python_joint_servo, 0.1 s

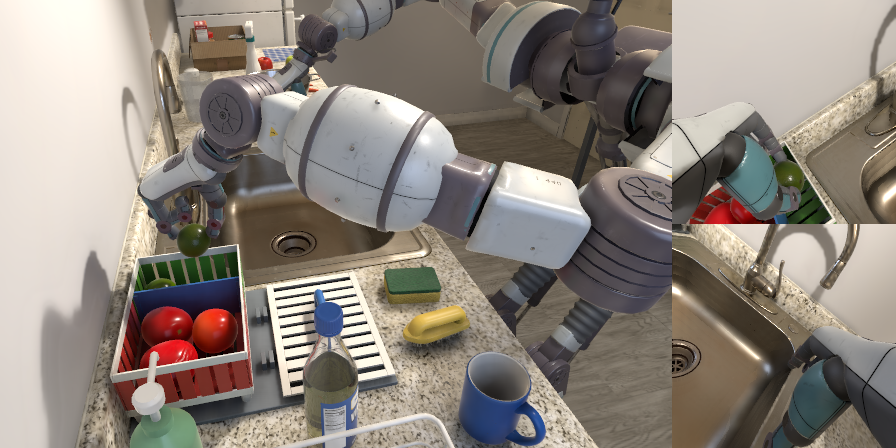R joints 59 108 -41 117 -94 40 -157, 571 -574 1006, -1 0 -100, 100 0 -1, 84, tips 22 -14 152, 22 127 154, 8 54 93. L joints 118 29 -78 79 77 -64 34, 910 4 1087, -6 -18 -98, -94 35 -1, 24, tips 23 -27 153, 22 -87 154, 9 -56 78. Torso joints 415. Base. Camera 933 648 1496, -32 -77 -55, -92 39 -1
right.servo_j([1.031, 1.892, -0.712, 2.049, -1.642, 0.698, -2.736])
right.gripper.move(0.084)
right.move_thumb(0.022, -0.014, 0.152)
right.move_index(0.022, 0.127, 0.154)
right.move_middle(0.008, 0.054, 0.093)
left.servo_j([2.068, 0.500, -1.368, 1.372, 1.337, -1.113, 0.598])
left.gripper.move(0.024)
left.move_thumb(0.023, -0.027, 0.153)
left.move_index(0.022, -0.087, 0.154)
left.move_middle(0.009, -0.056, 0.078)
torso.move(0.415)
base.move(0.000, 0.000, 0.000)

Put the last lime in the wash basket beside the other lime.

right.servo_j([1.031, 1.893, -0.712, 2.049, -1.641, 0.696, -2.737])
right.gripper.move(0.083)
right.move_thumb(0.022, -0.013, 0.152)
right.move_index(0.022, 0.129, 0.153)
left.servo_j([2.076, 0.494, -1.389, 1.387, 1.294, -1.121, 0.612])
left.gripper.move(0.009)
left.move_thumb(0.024, -0.041, 0.150)
left.move_index(0.024, -0.074, 0.152)
left.move_middle(0.009, -0.055, 0.079)
